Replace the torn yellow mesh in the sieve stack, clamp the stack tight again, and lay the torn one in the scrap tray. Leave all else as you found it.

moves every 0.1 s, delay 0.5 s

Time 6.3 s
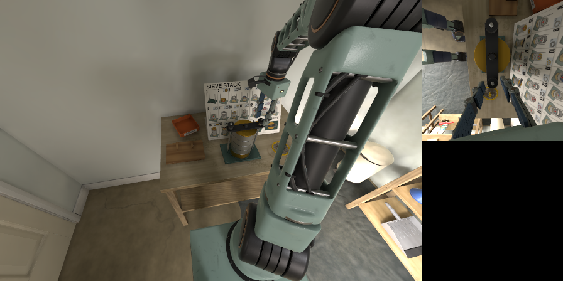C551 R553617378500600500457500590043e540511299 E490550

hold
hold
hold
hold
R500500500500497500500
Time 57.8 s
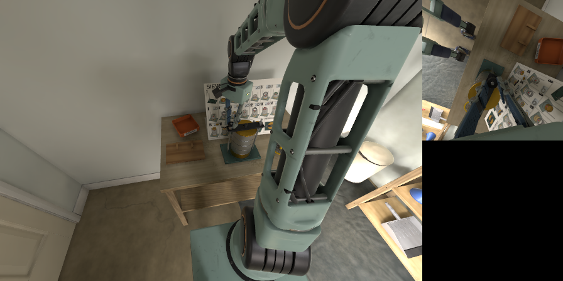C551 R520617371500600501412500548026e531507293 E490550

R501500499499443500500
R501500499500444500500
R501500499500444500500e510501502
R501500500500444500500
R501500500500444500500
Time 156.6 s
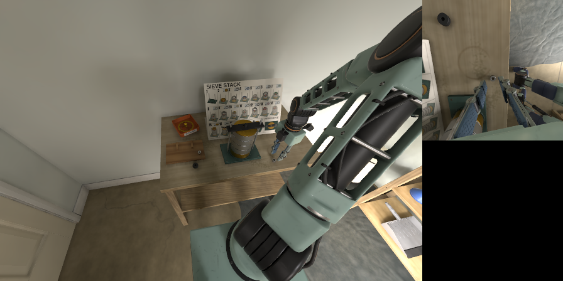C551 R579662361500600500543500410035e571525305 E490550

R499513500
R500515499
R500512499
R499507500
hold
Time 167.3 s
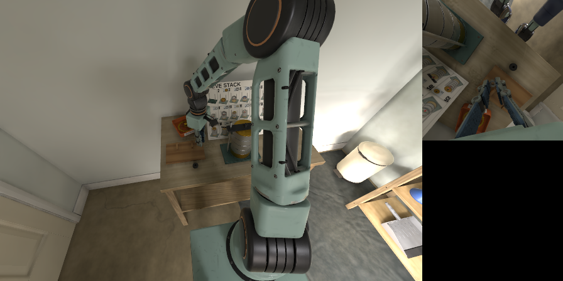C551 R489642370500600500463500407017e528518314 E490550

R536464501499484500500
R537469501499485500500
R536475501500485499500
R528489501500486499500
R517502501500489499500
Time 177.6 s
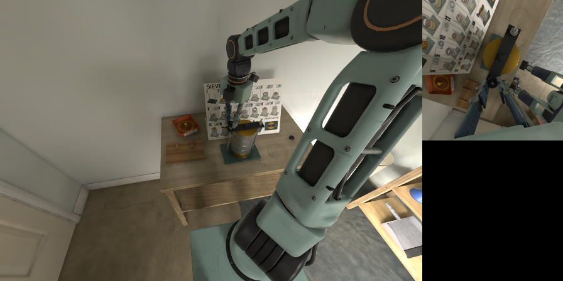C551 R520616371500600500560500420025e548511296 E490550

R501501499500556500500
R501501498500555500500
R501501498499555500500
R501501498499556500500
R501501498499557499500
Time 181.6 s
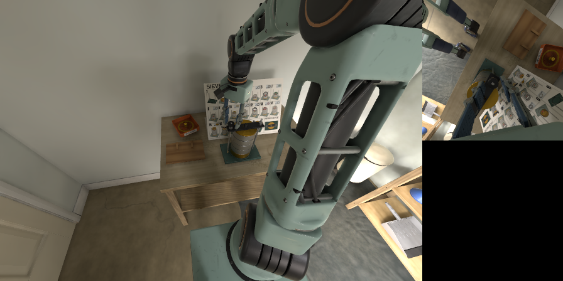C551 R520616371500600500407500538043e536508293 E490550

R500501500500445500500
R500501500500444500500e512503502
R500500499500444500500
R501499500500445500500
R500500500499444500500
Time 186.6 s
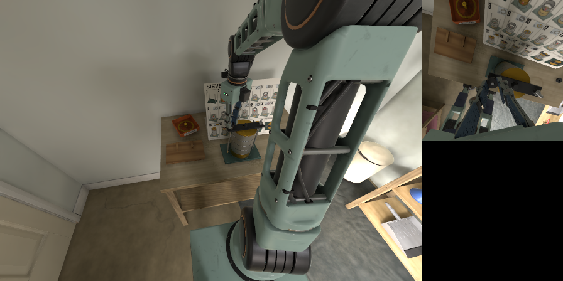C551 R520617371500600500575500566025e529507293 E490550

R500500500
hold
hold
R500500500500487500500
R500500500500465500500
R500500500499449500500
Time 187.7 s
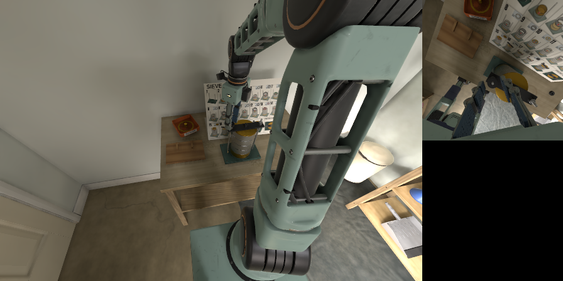C551 R520617371500600500539500592043e530507293 E490550

R501500500500444500500
R500500500500445500500
R499500500499444500500e509501502
R500500500500443500500
R501500501500445500500
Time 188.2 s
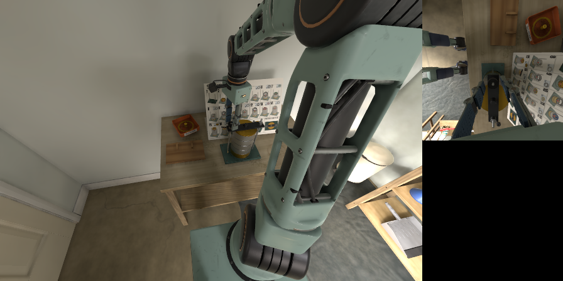C551 R520617371500600500438500579043e534507293 E490550

R500500500500445500500
R500500500500444500500
R500500500500443500500
R500500500499444500500e512503503
R500500500499444500500
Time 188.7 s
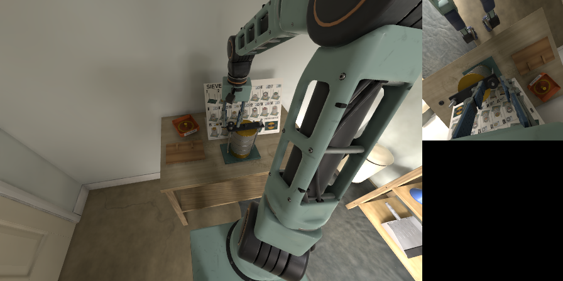C551 R520617371500600500401500486043e537508294 E490550

R500500500500444500500
R499500500500444500500
R500501500500444500500
R500501500500444501500e516505503
R500500500500443501500
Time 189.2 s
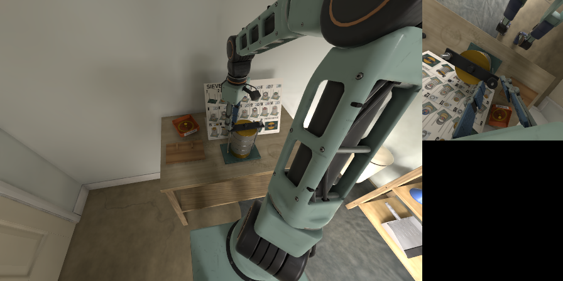C551 R520617371500600500464500407043e542509295 E490550

R500500500500443500500
R500500500500444500500
R500500500500445500500e521509506
R501500500500457500473
R500500500500479500500
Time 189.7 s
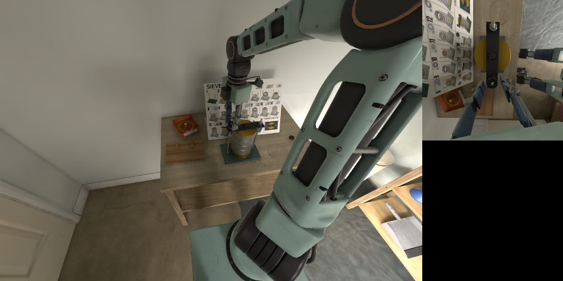C551 R520617371500600500563500423043e550511296 E490550

hold
hold
hold
hold
R500500500500513500500
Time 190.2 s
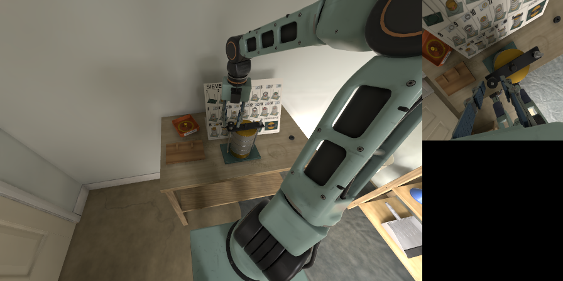C551 R520617371500600500600500494036e558514298 E490550

R500500500500535500500
R500500500500551500500
R500500500500556500500
R501500500500556500500
R501500500500557500500
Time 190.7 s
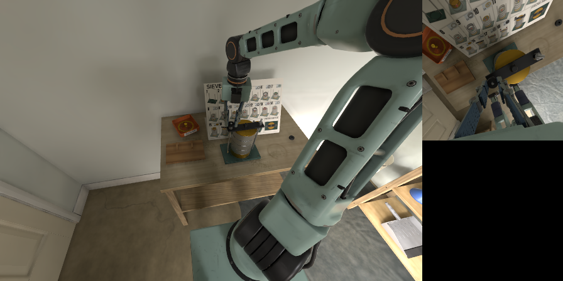C551 R520617371500600500598500480025e557514298 E490550

R501500500500557500500
R501500499500557499500
R501500499500556499500
R501500499500555499500e492498498
R501500499500555500500
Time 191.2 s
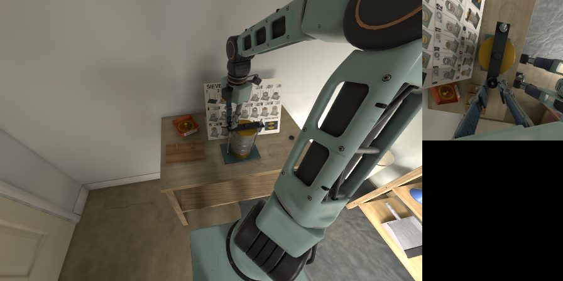C551 R520617371500600500542500409025e547510296 E490550

R501500499500556500500
R501500498500556499500
R501500498500556499500
R501500498499557500500
R501500498499557500500
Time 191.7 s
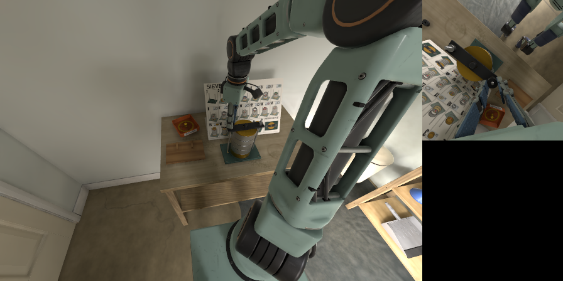C551 R520617371500600500441500419025e541509295 E490550

R500500498499556499500
R500500498499557500500
R500500498500557500500
R500500498500556500500
R500500498499556500500e497500500
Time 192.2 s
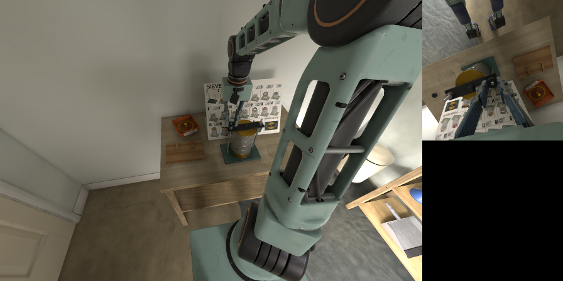C551 R520617371500600500402500522025e536508294 E490550

R500500498499556500500
R499500498500556500500
R499500499500557500500
R499500499500556500500
R499500499500557500500
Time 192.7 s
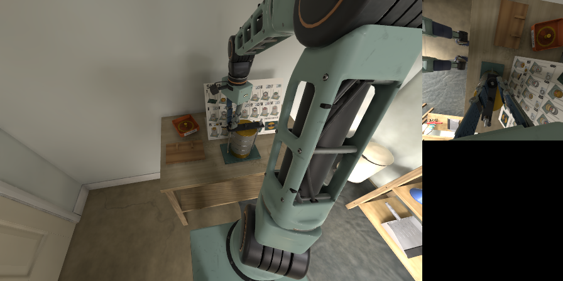C551 R520617371500600500471500596025e533507293 E490550

R500500499500544500500
R500500499500521500500
hold
hold
R500500500500500500518
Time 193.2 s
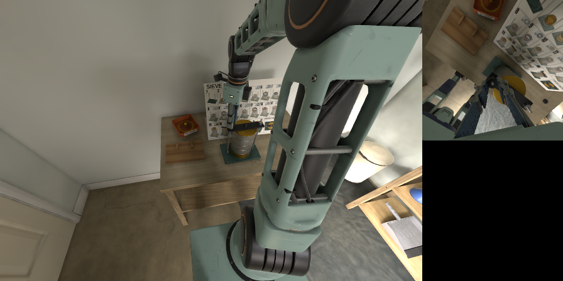C551 R520617371500600500561500579025e530507293 E490550

hold
hold
hold
hold
hold
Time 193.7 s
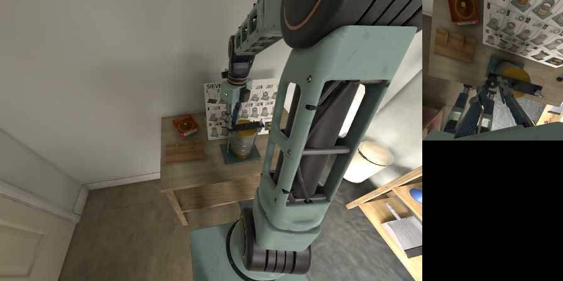C551 R520617371500600500575500566025e529507293 E490550

R500500500500496500500
R500500500500476500500
R500500500500455500500
R500500500500446500500e508500502
R500500500499444500500
R500500500500443500500
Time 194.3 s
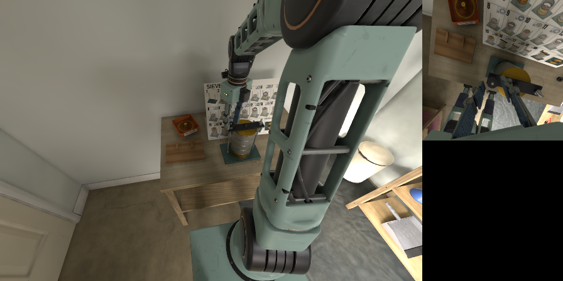C551 R520617371500600500575500566043e529507293 E490550

R500501500500443500500
R500500499500444500500
R500500500500444500500
R500500500500444500500
R500500500499445500500
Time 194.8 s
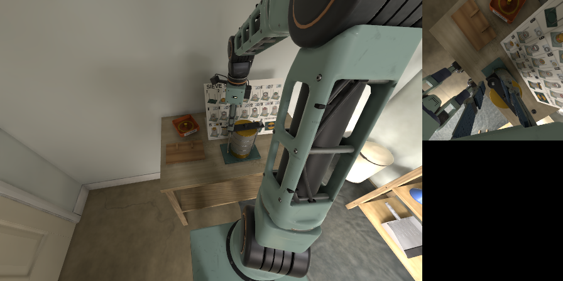C551 R520617371500600500498500600043e532508294 E490550

R500500500499444500500e510502502
R500500500500443500500
R500500500500444500500
R499500500500443500500
R500500501499444500500
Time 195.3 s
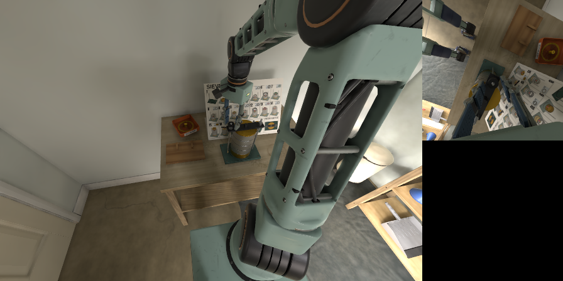C551 R520617371500600500412500547043e535508294 E490550

R501500500499445500500
R500500500500444501500
R500500500500443501500e513503501
R500500500500444500500
R500501500500444500500
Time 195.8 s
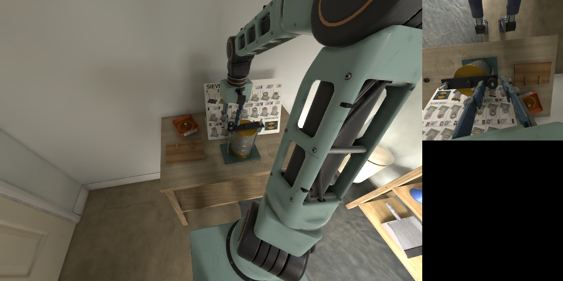C551 R520617371500600500416500446043e539508295 E490550

R499501500500445500500
R500500500500444500500
R501500500500444500500e518506504
R500500500500444500500
R500500500500444500500
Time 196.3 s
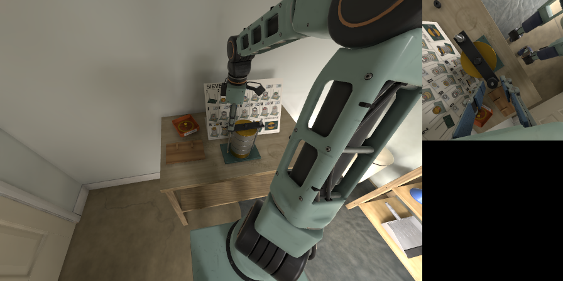C551 R520617371500600500505500400043e545510295 E490550

R500500500500448500473
R500500500500468500500
R500500500500489500500
hold
hold
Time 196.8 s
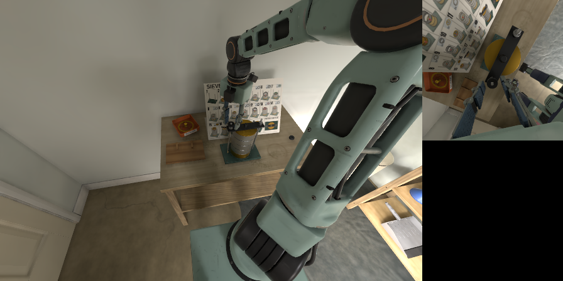C551 R520617371500600500590500456043e554513297 E490550

hold
R500500500500504500500
R500500500500524500500
R500500500500545500500
R500500500500554500500
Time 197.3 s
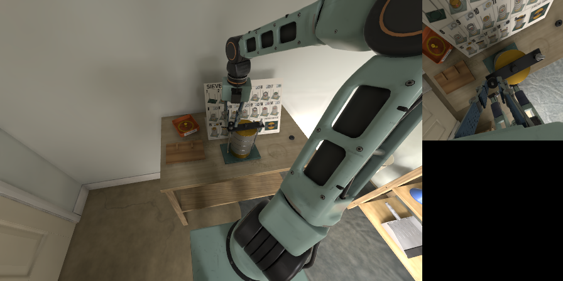C551 R520617371500600500600500494025e557514298 E490550

R500500499500556500500
R500500499500555500500
R501500499500557500500
R501500499500557500500e490497498
R501500499500555500500
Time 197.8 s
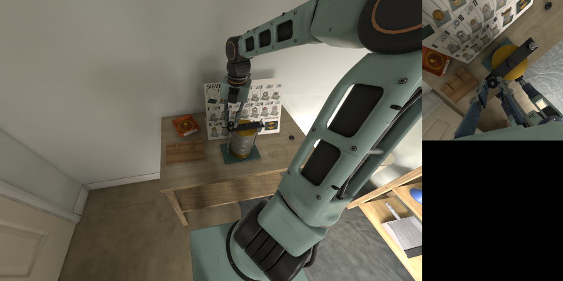C551 R520617371500600500587500451025e551512297 E490550

R501500499500557500500
R501500499500557500500
R501500499500556500500
R501500499500556499500
R501500498500557499500
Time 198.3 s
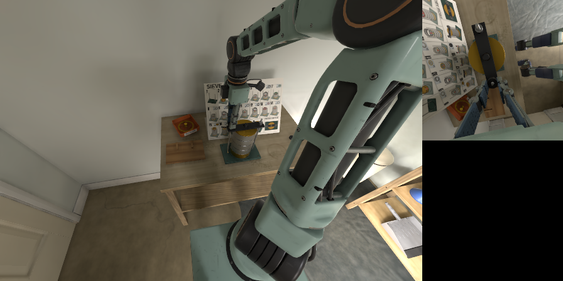C551 R520617371500600500501500400025e544509295 E490550

R501500498500556500500
R500500498500556500500
R500500498499556499500
R500500498499556500500
R500500498500556500500
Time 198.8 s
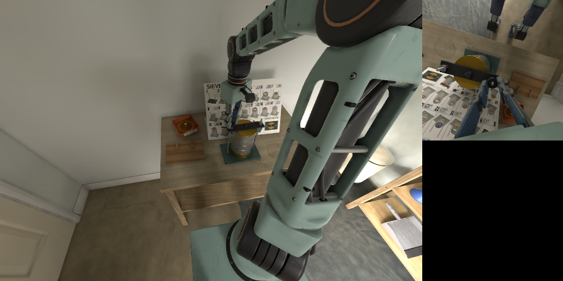C551 R520617371500600500413500450025e538508294 E490550

R500500498500556500500e497500500
R500500498500556500500
R500500499499556500500
R500500499499556500500
R500500499500556500500
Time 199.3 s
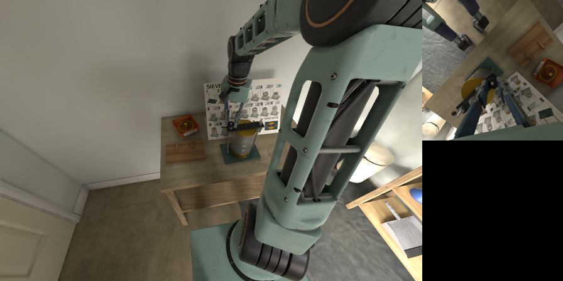C551 R520617371500600500415500552025e534508293 E490550

R500500499500556500500
R500500499500557500500
R500500499500552500500
R500500499500532500500
R500500499500512500500
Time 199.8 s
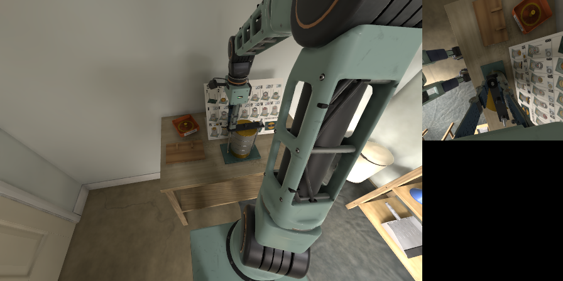C551 R520617371500600500502500600025e531507293 E490550

hold
hold
R500500499499500500518
hold
hold
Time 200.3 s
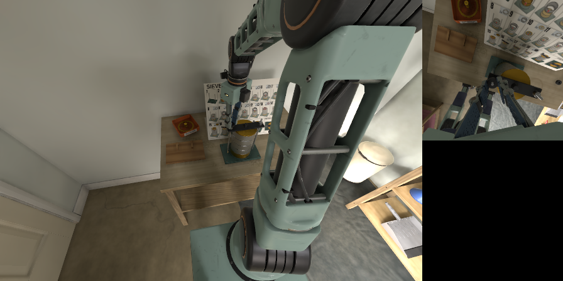C551 R520617371500600500575500566025e529507293 E490550

hold
R500499501
R500490501500499500500
R502481501500496500500
R510477503501482500500
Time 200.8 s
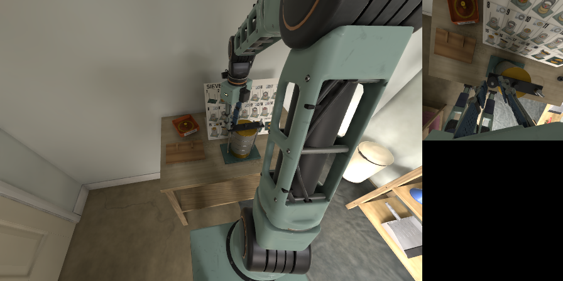C551 R520617371500600500575501566043e529507293 E490550

R521479506500467500500
R535487510500460500500
R545493513500458500500
R550499514500458500500e520506513
R551504515500458500500
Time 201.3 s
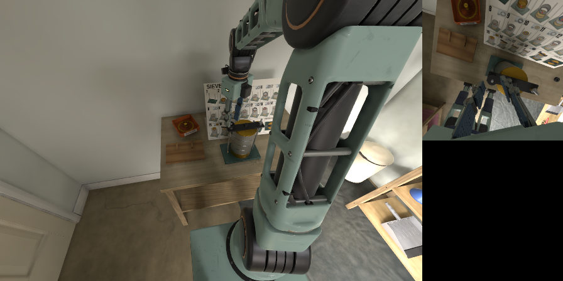C551 R522611372500600500567500574043e530506291 E490550

R550508514500459500500
R549509514500458500500
R549511514500458499500
R549514514500458499500
R547517514501458500500
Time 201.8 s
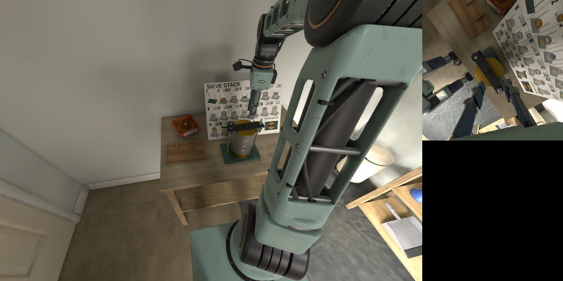C551 R545607379499600500496500600043e538509296 E490550

R547519513501458500500
R546521513501458500500e534522515
R545524513500458499500e535525515
R544528513500458499500
R540530512501459500500
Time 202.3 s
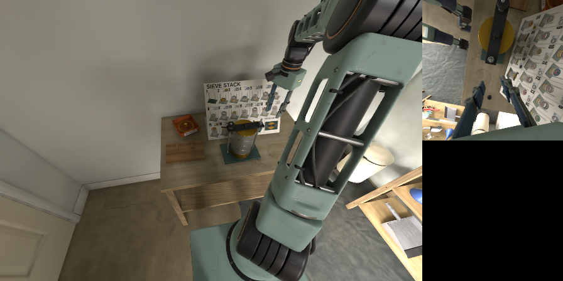C551 R572614386499600499427500568043e552516306 E490550

R538533511501459500500
R535536511501459500500
R530540510501458500500
R526544508501458499500
R520546506501458499500
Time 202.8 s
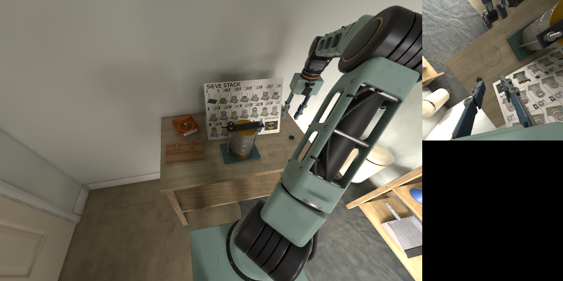C551 R596628393499600499400499496043e570531315 E490550

R513545505501460500500
R506536503501466500500
R502525501501473499500
R500513500501484499500
hold
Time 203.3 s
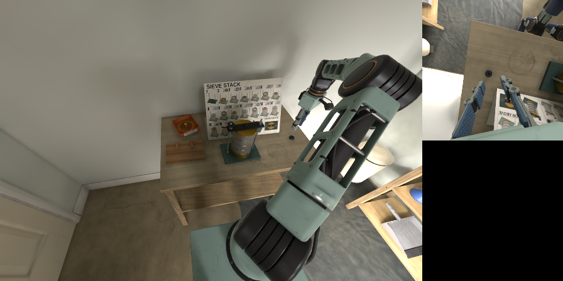C551 R612650398499600499432499426043e584551321 E490550

hold
R500500500500500500500
hold
R499504500
R498510501
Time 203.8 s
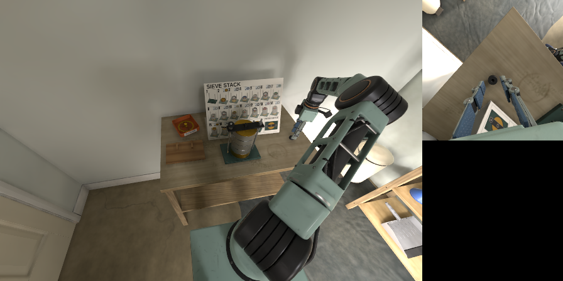C551 R614662399500600500467500406043e587558322 E490550

R498515501
R499514500
R500509500
R500504500
hold
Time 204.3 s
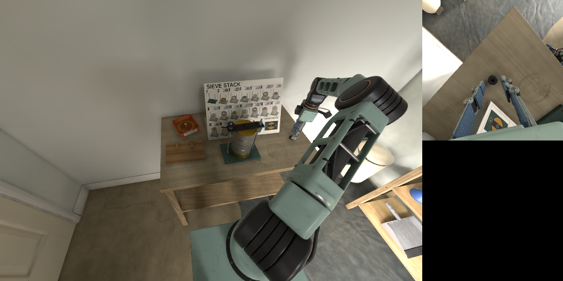C551 R613664399500600500467500406043e588559323 E490550

hold
R501500500500500500473
hold
R500500500
hold
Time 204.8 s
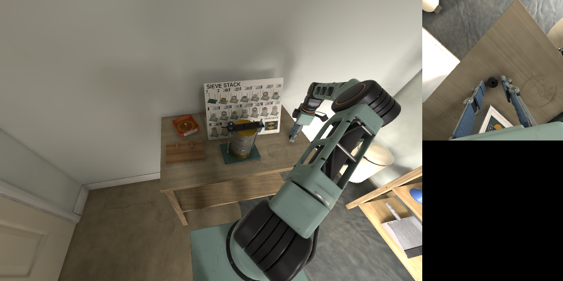C551 R613669399500600500467500406043e588561324 E490550

hold
hold
hold
hold
R499490499500497500500e502495495
R496478499500492500500
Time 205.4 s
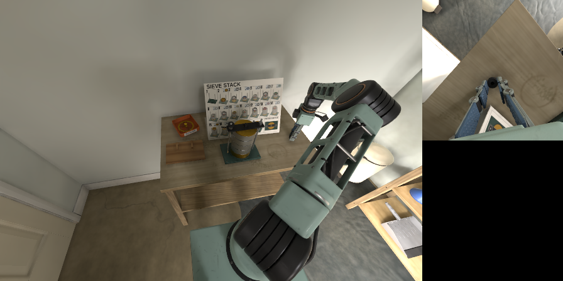C551 R613669399500600500467500406025e588561324 E490550

R487466496500484500500
R477461492500478500500
R471458489500476500500
R467459489499475501500
R465460488499475501500
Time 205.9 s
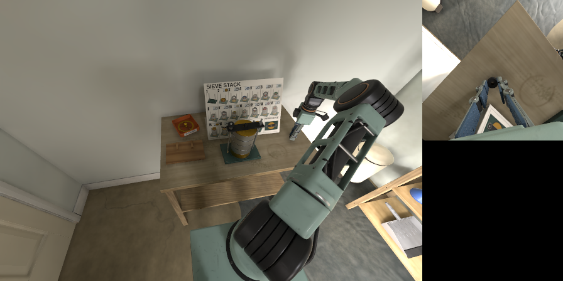C551 R612664399500600500472500404025e588559322 E490550

R463461488499475501500
R463462487499474501500
R462463487499474501500e490477481
R462464487499475501500
R461464487499475501500
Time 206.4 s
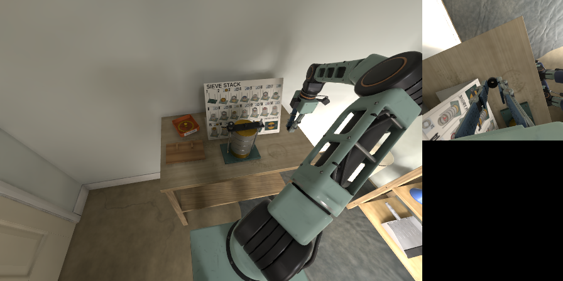C551 R597642393501600501516501401025e583540312 E490550

R460465487499475501500
R459466487499475501500
R459469486499475501500
R461475487499475500500
R470489490499477500500
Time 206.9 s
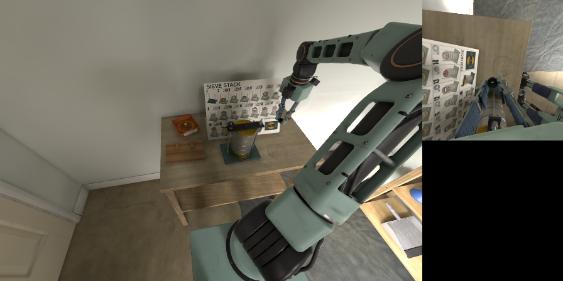C551 R576622386500600501560500420025e576526301 E490550

R480501494500480501500
R491509497500487502500e508504500
R497511499e508505503
R500511500e505504503
R500510500
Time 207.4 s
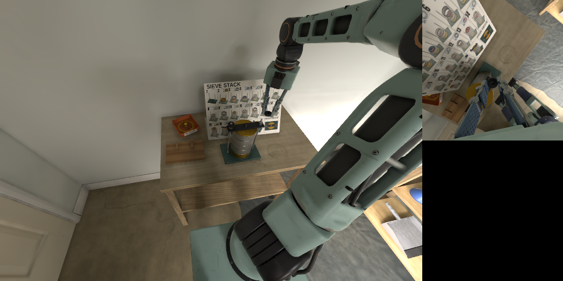C551 R556608379501600500590499456025e568517294 E490550

R500506500
hold
hold
R500504500
R500508500500504500500
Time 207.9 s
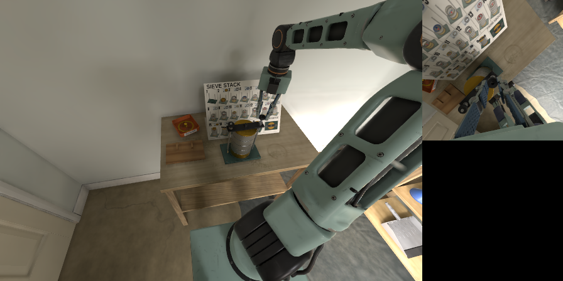C551 R554614378500600500594500466025e571519295 E490550

R500507500500524500500
R500502500500544499500
R500501501500554499500
R500501500500556500500
R501501500500556499500
R501501500499556499500
